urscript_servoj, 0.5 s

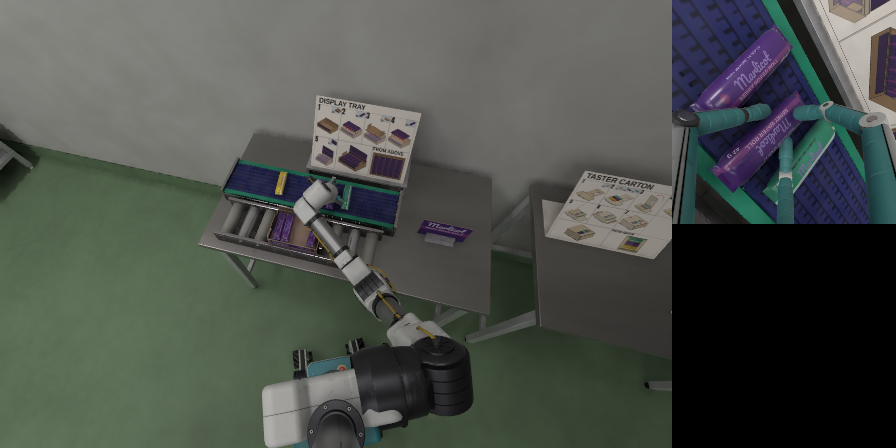R joints 35 -3 -30 69 -14 -80 116, 754 -128 24, 52 -25 -82, -2 -96 29, 31, tips 0 -23 199, 16 9 197, -20 14 199. Torso joints 480. Base. Head -10 62. Camera 41 -15 1111, 46 -8 -88, -17 -99 0
servoj([0.6147, -0.0469, -0.5282, 1.1998, -0.2457, -1.3987, 2.0184])
rq_move(210)
set_thumb([0.000, -0.023, 0.199])
set_index([0.016, 0.009, 0.197])
set_middle([-0.020, 0.014, 0.199])
set_torso([0.480])
set_base([0.000, 0.000, 0.0000])
set_head([-0.1732, 1.0832])

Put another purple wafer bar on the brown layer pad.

servoj([0.6436, -0.0791, -0.5609, 1.3879, -0.2904, -1.6353, 1.9622])
rq_move(231)
set_thumb([0.000, -0.016, 0.197])
set_index([0.015, 0.010, 0.198])
set_middle([-0.012, 0.002, 0.196])
set_head([-0.1719, 1.0833])
